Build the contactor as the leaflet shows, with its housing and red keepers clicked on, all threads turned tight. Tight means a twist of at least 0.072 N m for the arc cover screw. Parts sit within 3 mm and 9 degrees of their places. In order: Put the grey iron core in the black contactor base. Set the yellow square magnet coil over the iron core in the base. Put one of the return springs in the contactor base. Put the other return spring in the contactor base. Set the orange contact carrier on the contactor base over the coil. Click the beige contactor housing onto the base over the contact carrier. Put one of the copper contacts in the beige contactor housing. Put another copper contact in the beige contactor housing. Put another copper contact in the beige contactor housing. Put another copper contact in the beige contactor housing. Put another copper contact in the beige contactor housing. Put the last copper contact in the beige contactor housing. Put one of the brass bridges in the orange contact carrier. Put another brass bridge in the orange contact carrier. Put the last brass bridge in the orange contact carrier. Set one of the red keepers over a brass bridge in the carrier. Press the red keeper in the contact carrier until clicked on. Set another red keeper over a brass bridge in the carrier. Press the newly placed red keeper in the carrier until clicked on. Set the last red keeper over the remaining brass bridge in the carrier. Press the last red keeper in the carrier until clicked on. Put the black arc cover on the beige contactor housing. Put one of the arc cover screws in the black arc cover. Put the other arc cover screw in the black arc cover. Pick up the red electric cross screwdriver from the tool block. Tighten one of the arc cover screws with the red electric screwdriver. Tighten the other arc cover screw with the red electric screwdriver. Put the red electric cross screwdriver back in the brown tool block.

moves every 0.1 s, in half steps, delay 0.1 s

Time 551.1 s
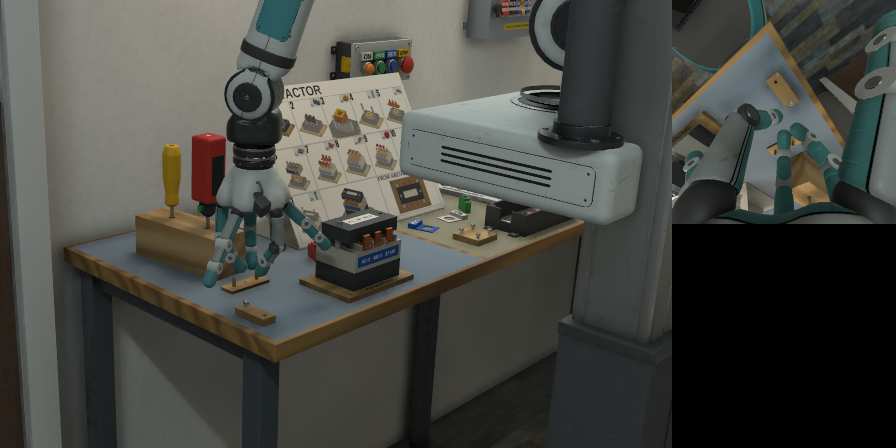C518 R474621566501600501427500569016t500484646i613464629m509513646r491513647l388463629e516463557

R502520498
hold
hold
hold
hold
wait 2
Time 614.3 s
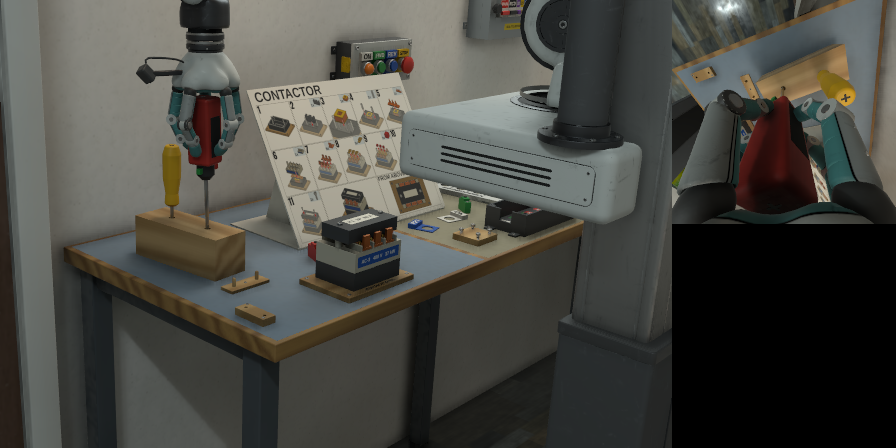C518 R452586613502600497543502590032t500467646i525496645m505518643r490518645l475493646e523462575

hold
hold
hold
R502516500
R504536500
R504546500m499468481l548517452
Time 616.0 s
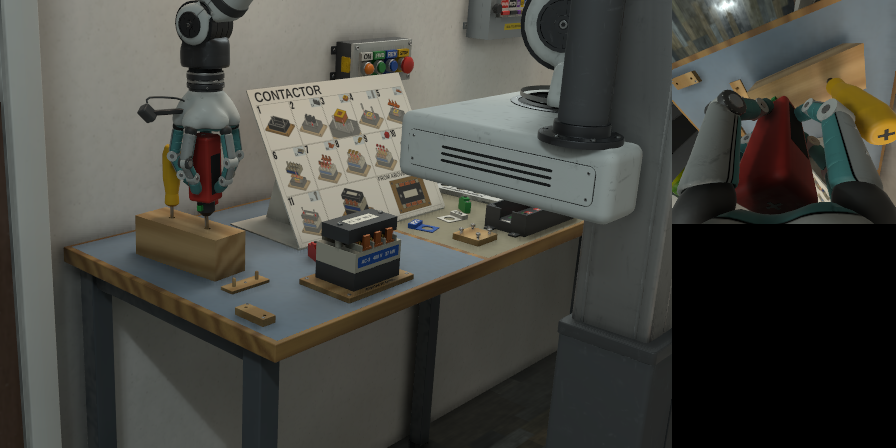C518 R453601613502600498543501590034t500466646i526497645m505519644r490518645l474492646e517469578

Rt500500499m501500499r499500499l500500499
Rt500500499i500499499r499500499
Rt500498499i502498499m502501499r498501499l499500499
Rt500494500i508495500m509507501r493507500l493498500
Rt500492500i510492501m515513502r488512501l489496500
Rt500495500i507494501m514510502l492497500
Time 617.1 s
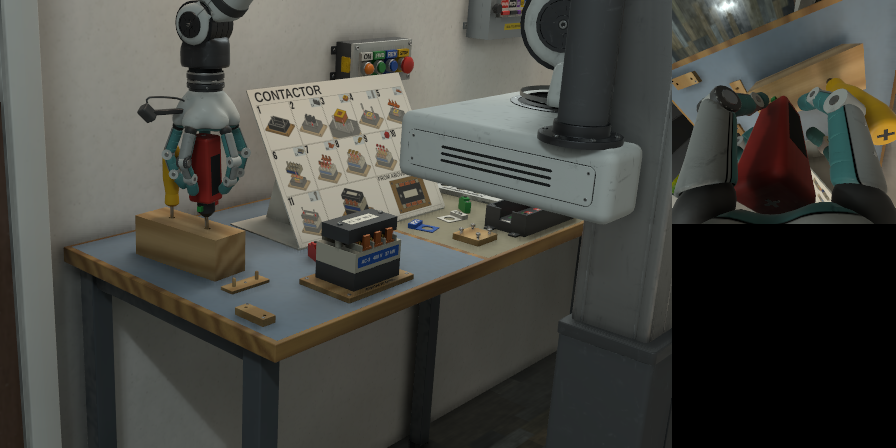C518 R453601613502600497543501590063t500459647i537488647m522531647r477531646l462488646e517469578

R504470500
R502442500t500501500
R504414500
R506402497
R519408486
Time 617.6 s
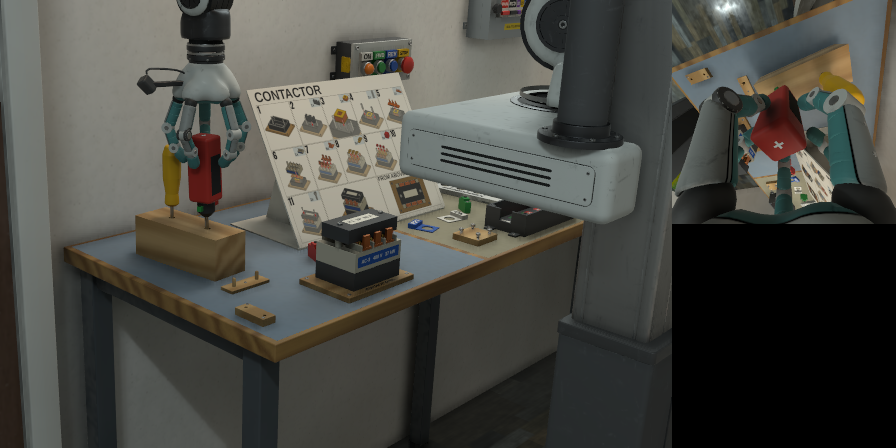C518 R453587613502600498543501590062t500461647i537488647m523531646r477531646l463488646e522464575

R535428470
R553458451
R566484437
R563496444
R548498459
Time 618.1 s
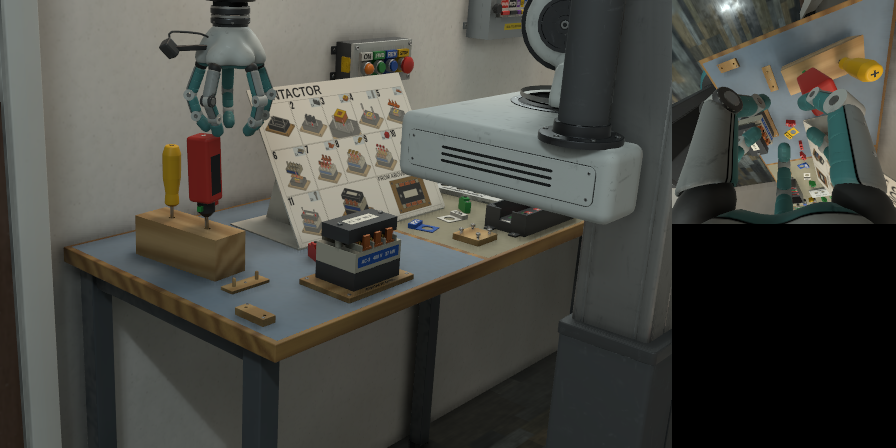C518 R465575601502600498543501590062t500461647i537488647m523531646r477531646l463488646e534451566

R526500479
hold
hold
hold
hold
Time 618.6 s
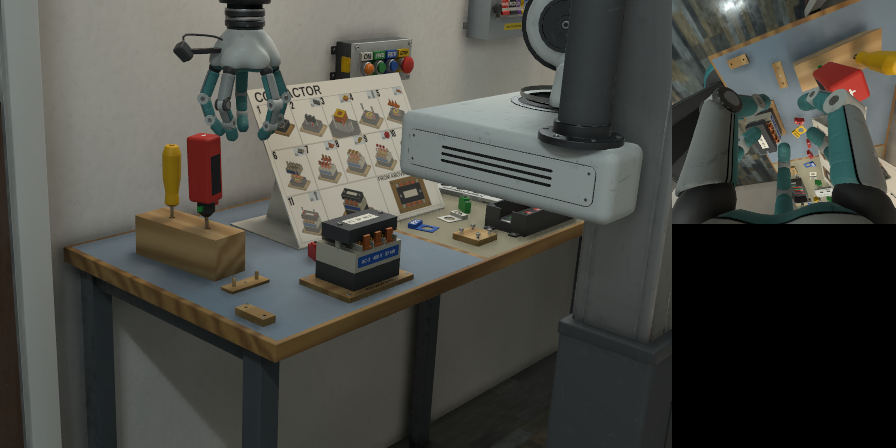C518 R469575598502600497543501590062t500461647i537488647m523531646r477531646l463488646e539448563

hold
hold
hold
hold
hold
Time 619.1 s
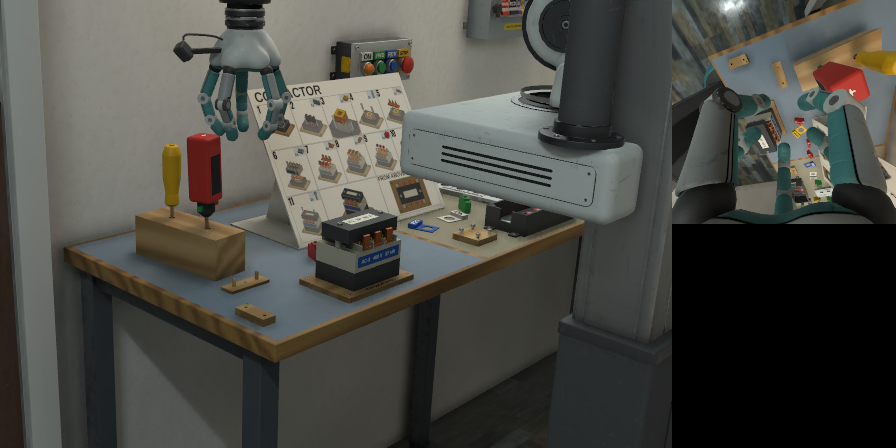C518 R469575598502600497543501590062t500461647i537488647m523531646r477531646l463488646e539448563

hold
hold
hold
hold
hold
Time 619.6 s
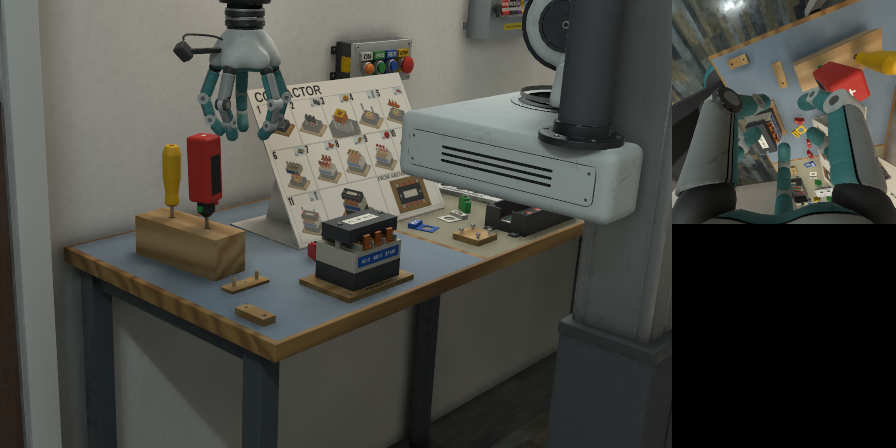C518 R469575598502600497543501590062t500461647i537488647m523531646r477531646l463488646e539448563

done
